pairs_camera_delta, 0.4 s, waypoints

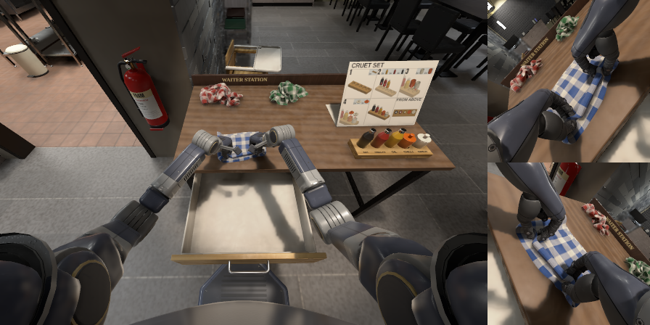R 57 -46 814, 0 58 82, -52 -70 49, 0, tips 17 43 123, 22 56 125, 7 52 125, -10 41 58, -21 39 53. L -78 -32 804, 0 57 82, -29 78 -55, 0, tips 18 -41 124, 23 -57 125, 6 -54 125, -10 -41 58, -21 -41 52. Base. Head 0 54. Camera 1452, 0 -58 -81

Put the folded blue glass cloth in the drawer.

R: position x=+2 y=-5 z=-6 rotation rx=-0.3 ry=+0.2 rz=-0.1 thumb thumb_x=+3 thumb_y=+30 thumb_z=-16 index index_x=-2 index_y=-15 index_z=-6 middle middle_x=-2 middle_y=-15 middle_z=-9 ring ring_x=+0 ring_y=+1 ring_z=-2 little little_x=+0 little_y=+1 little_z=-1 | L: position x=-2 y=-4 z=-6 rotation rx=-0.5 ry=-0.4 rz=-0.1 thumb thumb_x=+2 thumb_y=-32 thumb_z=-17 index index_x=-3 index_y=+14 index_z=-6 middle middle_x=-1 middle_y=+16 middle_z=-9 ring ring_x=+0 ring_y=-1 ring_z=-1 little little_x=+0 little_y=-1 little_z=-1 | base forward=+0 left=+0 turn_left=+0.0
